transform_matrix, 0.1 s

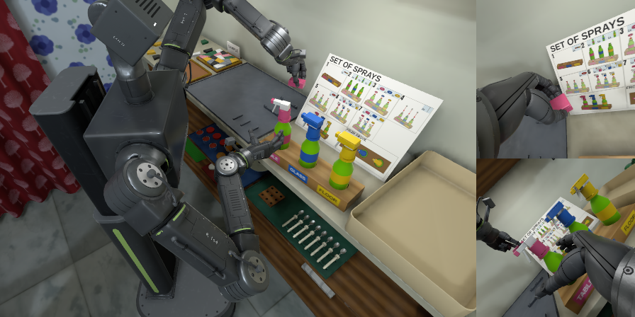R 367 132 984, 20 98 0, 98 -20 0, 81, tips 13 -11 103, 18 89 104, 3 89 105, -10 90 102, -23 85 87. L 498 309 1059, 22 -13 -97, -51 -86 0, 23, tips 14 -20 105, 21 -56 105, 6 -56 105, -9 -36 47, -18 -35 43. Base. Camera 285 -564 1569, -1 70 -71, 100 -2 -4
right matrix: 0.001 0.980 0.198 0.367 0.003 -0.198 0.980 0.132 1.000 0.000 -0.003 0.984; gripper: 0.081; thumb: 0.013 -0.011 0.103; index: 0.018 0.089 0.104; middle: 0.003 0.089 0.105; ring: -0.010 0.090 0.102; little: -0.023 0.085 0.087
left matrix: 0.831 -0.513 0.217 0.498 -0.497 -0.858 -0.127 0.309 0.251 -0.002 -0.968 1.059; gripper: 0.023; thumb: 0.014 -0.020 0.105; index: 0.021 -0.056 0.105; middle: 0.006 -0.056 0.105; ring: -0.009 -0.036 0.047; little: -0.018 -0.035 0.043
base: 0.000 0.000 0.000

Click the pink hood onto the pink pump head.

right matrix: 0.001 0.980 0.198 0.367 0.003 -0.198 0.980 0.132 1.000 0.000 -0.004 0.984; index: 0.018 0.091 0.104; little: -0.023 0.087 0.086
left matrix: 0.820 -0.528 0.222 0.470 -0.511 -0.849 -0.133 0.253 0.259 -0.004 -0.966 1.082; gripper: 0.008; thumb: 0.015 -0.046 0.096; index: 0.018 -0.042 0.101; middle: 0.005 -0.043 0.100; ring: -0.009 -0.035 0.047
